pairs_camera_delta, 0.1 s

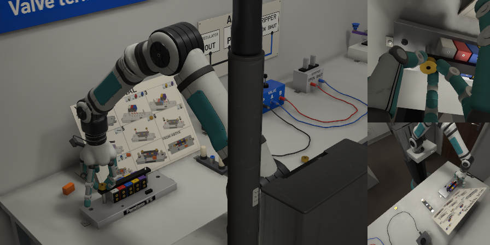R -243 186 1528, 4 89 45, 100 -4 0, 18, tips 0 -17 146, 89 -29 145, 14 9 146, -4 18 146, -94 -30 144. Base. Camera 935, -3 -89 -45

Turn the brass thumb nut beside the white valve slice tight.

position x=+0 y=-1 z=-2 rotation rx=+0.1 ry=+0.3 rz=+0.0 grip=-13 thumb thumb_x=+0 thumb_y=+1 thumb_z=-1 index index_x=-1 index_y=+0 index_z=+0 middle middle_x=-1 middle_y=-1 middle_z=-1 ring ring_x=+0 ring_y=-2 ring_z=-1 little little_x=+0 little_y=+0 little_z=+0 | base forward=+0 left=+0 turn_left=+0.0
